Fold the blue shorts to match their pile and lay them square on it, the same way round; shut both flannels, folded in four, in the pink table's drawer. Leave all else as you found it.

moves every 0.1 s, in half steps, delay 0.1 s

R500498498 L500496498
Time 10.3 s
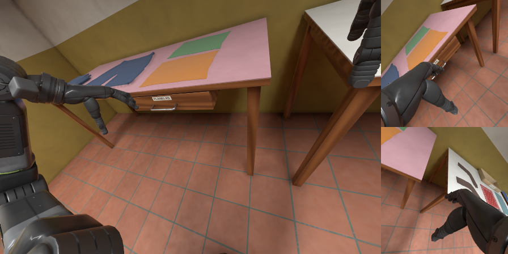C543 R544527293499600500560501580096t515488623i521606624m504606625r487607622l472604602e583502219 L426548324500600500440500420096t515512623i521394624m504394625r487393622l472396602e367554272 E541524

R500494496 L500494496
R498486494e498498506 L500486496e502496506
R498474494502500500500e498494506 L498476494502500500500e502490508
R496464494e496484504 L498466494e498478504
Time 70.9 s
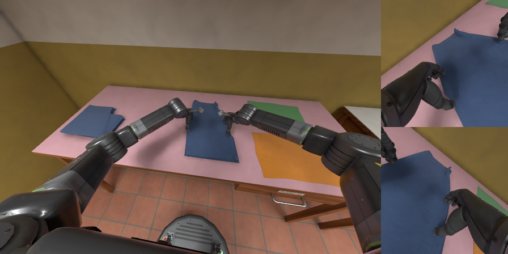C547 R551641378488599501511500599078t515501625i521593625m504593626r487593621l472595607e601573292 L498641386512599498485500401078t515500624i521407626m504407625r488406622l473408608e429595310 E509546

R500512500 L508512496
hold
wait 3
R498496498 L498498500
R496496500 L496498500
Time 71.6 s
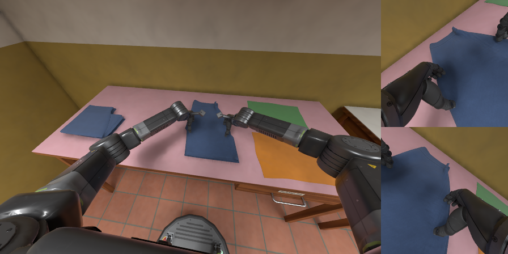C547 R551643378488599502513500599078t515501625i521593625m504593626r487593621l472595607e600575292 L499643386512599498486500401078t515500624i521407626m504407625r488406622l473408608e430596310 E509546

L496498500
hold
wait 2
R500500498 L498500498
R500506498 L500506498
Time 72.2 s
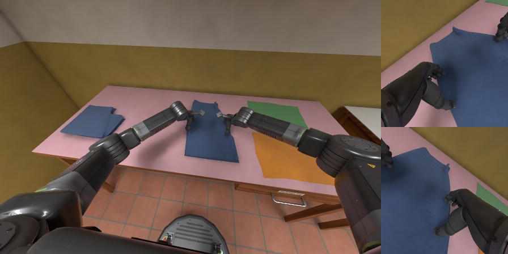C547 R551642379488599502513500599078t515501625i521593625m504593626r487593621l472595607e600575292 L499643386512599498486500401078t515500624i521407626m504407625r488406622l473408608e429596310 E509546

R498512498 L500512498
R498516498 L502516498
R498514498 L500514498
R500510498 L500510496
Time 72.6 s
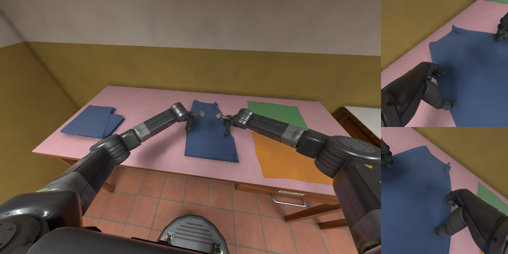C547 R551645379488599502513500599078t515501625i521593625m504593626r487593621l472595607e599577292 L499645386512599498486500401078t515500624i521407626m504407625r488406622l473408608e430597309 E509546

R500508498 L500508496
R498506498 L500506498
R498508498 L500506498r499501499
R498508498 L500506498
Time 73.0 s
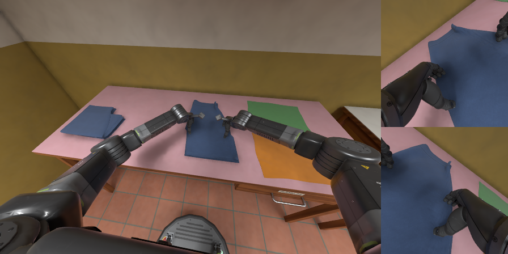C547 R551647379488599503513499599078t515500625i521593625m504593625r487593621l472595607e599577292 L499647386512599499486500401077t515500624i521407626m504407625r488406622l473408608e430598310 E509546

R498506498498500500500
Rm499500500 L500506498
Lm500499501
R498508496t501500499m500501500 L500508498r500501501
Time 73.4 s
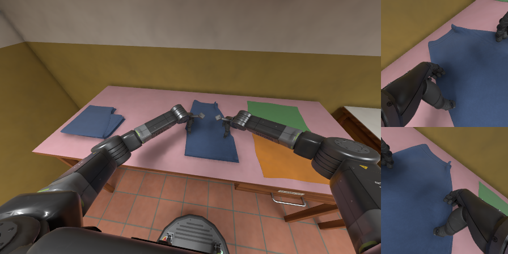C547 R551647380488599502514499599078t515500625i521593625m504593625r487593621l472595607e598578293 L499647387512599499486501401078t515500624i521407626m504407625r487406621l473408608e431598310 E509546

hold
Rm500501501 Lt501500500
L500508496
Lm501498501
hold
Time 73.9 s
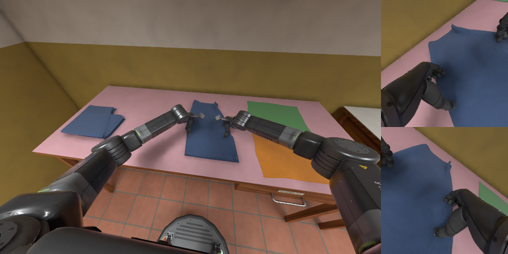C547 R551647380489599503514499599078t515500624i521593625m504593625r487593621l472595607e598578293 L499647387512599499486501401078t515500624i521407626m504407625r488406622l473408608e431598310 E509546

Rt500504501i500499500m500499501r500499500l500496502 Lt501499500m501500501l499502501
Rt500508501i500495500m500494501r500495500l500489502 Lt500495500i500504500m500505500r500505500l499506501
hold
Ri500495500r500495500 L500506496t500495500i500504500m500505500r500505500l500504500
Rt500504500i500495500m500495500r500495500l500495500 L500506496t500495500i500504500m500505500r500505500l500504500
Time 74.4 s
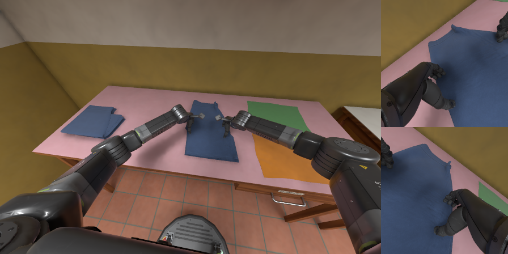C547 R551647380488599503513499599071t515505624i521589625m504591625r487589621l472584609e598578293 L499647387512599499486501401072t515497624i521410626m504410625r488409621l472415609e431598310 E509546

Rt500504500i500495500m500495500r500495500l500495500 Lt500494500i500505500m500505500r500505500l500504500
R500506496t500504500i500495500m500495500r500495500l500495500 Lt500494500m500505500r500505500l500504500
Rt500505500i500495500m500495501r500495500l500495500 Lt500494500i500505500m500505501r500505500l500504500
Rt500505500i500495500m500495501r500495500l500495500 Lt500495500i500505500m500505501r499505500l500504500
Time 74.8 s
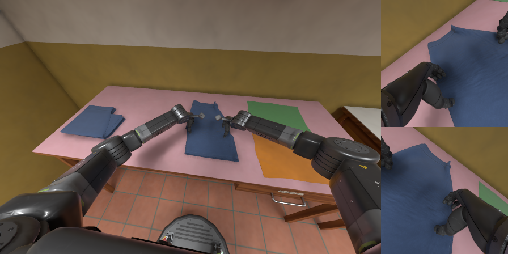C547 R551647380488599503513499599064t515507624i521583625m504588625r487583621l472578609e598578293 L499647387512599499486501401063t515492624i521415625m504414625r488413621l472420609e431598310 E509546

R498508496t500505500i500495500m500495501r500495500l500495500 Lt500495500i500505500r499505500l500504500
Rt500505500i500495500m500495500r500495500l500495500 L498508496t500495500i500505500m500505500r500505500l500504500
Rt500505500i500495500m500495500r500495500l500495500 Lt500495500i500505500m500505500r500505500l500504500
R500506494t500506500i500495500m500495500r500495500l500495500 Li500505500m500505500r500505500l500504500
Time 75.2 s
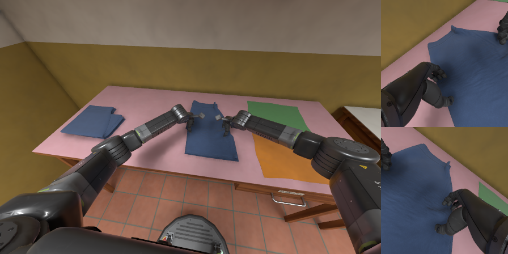C547 R551647380488599503513499599057t515510624i521577625m504585625r487576622l472572609e598578293 L499647387512599499486501401053t515488624i521421626m504417625r488418621l472425609e431598310 E509546

Ri500495500m500495501r500495500l500495500 Lt499495500i500505500m500505500r500505500l500505500
R500508496t500506500i500495500r500495500l500495500 Li500506500m500505500r500505500l500505500
Rt500506500i500495500m500495500r500495500l500495500 Lt500495500i500506500r500505500l500505500
Rt500506500i500494500m500495500r500495500l501495500 Lt500495500i500506500m500504501l500505500
